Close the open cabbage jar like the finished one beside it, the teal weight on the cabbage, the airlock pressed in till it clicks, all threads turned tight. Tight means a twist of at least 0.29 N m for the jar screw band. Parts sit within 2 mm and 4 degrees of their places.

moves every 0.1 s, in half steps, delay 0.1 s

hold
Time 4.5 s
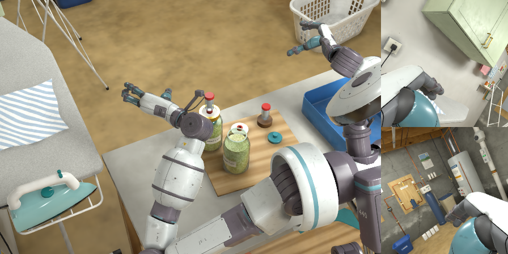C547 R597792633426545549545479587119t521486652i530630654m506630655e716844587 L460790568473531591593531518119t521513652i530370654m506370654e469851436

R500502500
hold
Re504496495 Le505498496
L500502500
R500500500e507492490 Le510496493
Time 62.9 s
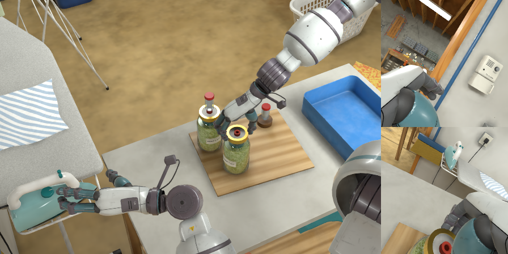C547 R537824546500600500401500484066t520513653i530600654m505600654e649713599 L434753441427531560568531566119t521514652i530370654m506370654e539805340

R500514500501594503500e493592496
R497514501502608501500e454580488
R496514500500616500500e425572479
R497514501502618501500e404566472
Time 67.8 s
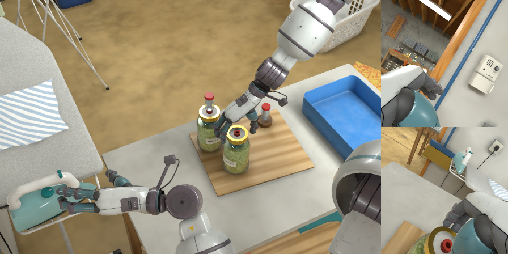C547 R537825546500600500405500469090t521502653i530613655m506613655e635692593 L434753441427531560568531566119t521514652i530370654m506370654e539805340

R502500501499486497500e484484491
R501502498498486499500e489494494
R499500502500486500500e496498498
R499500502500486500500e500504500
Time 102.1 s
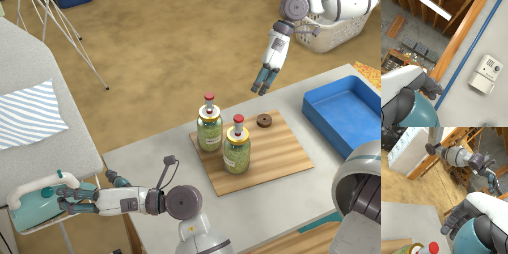C547 R557779558469595499464487408052t521521653i530594655m506594655e688716599 L434753441427531560568531566119t521514652i530370654m506370654e539805340

hold
hold
hold
R499500497
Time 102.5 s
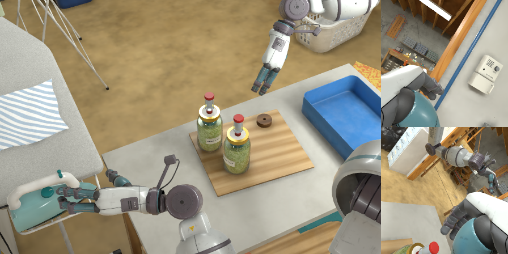C547 R557779559469595499464487408052t521521653i530594655m506594655e688715599 L434753441427531560568531566119t521514652i530370654m506370654e539805340

hold
hold
hold
hold
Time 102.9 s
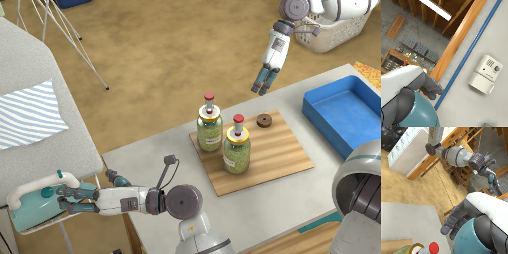C547 R557779558469595499464487408052t521521653i530594655m506594655e688715599 L434753441427531560568531566119t521514652i530370654m506370654e539805340

hold
hold
hold
hold
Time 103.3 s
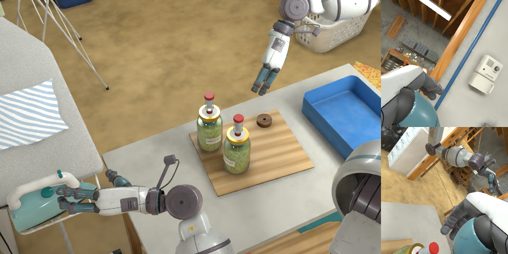C547 R557779558469595499464487408052t521521653i530594655m506594655e688715599 L434753441427531560568531566119t521514652i530370654m506370654e539805340

hold
hold
hold
hold
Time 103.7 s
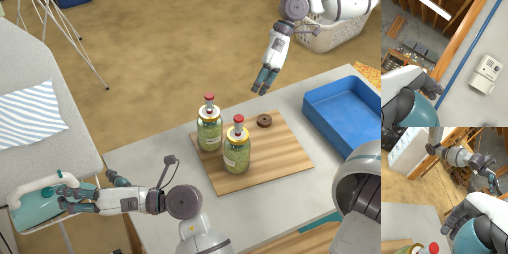C547 R557779558469595499464487408052t521521653i530594655m506594655e688715599 L434753441427531560568531566119t521514652i530370654m506370654e539805340

done
